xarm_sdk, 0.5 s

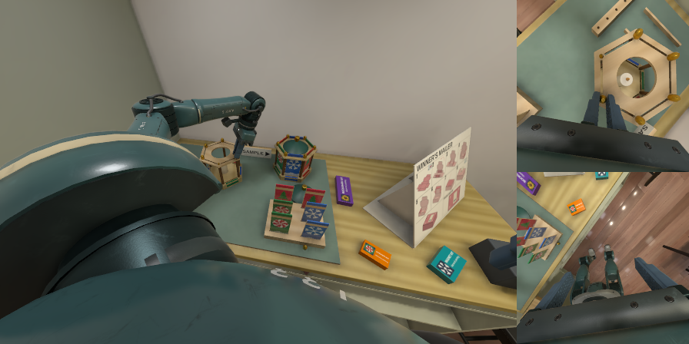R 329 -126 398, 0 0 -100, 0 -100 0, 110. L 387 531 165, -35 14 -93, 37 93 0, 13. Base. Head 48 44. Camera 84 61 593, 48 54 -69, 74 -67 0
right.set_servo_cartesian([329.5, -125.6, 397.8, -180.0, 0.0, 0.0])
right.set_gripper_position(850)
left.set_servo_cartesian([387.5, 530.5, 164.7, 179.8, -22.2, 158.3])
left.set_gripper_position(103)
base.move(0.0, 0.0, 0.0)
head.move(48.0, 43.9)

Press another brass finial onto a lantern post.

right.set_servo_cartesian([329.5, -125.5, 397.8, -180.0, 0.0, 0.0])
left.set_servo_cartesian([386.7, 531.3, 151.4, 180.1, -22.3, 158.3])
left.set_gripper_position(0)
base.move(0.0, -0.1, 0.0)
